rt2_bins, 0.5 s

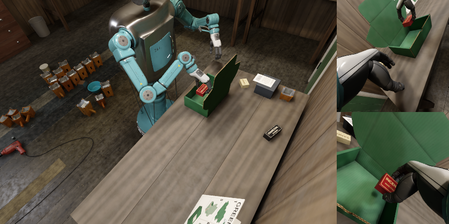R 474 -49 931, 11 -1 -99, 99 -2 11, 45, tips 15 13 124, 21 73 125, 4 73 125. L 366 262 933, -1 -10 -100, -85 52 -5, 63, tips 15 -8 125, 21 -86 126, 4 -85 126. Base. Camera 876 -799 1804, -43 45 -79, 79 60 -9

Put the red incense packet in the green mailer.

0 139 127 67 128 128 126 176 128 128 128 128 128 128 128 128 128 128 128 128 128 128 128 88 128 128 128 128 128 128 128 128 128 128 128 128
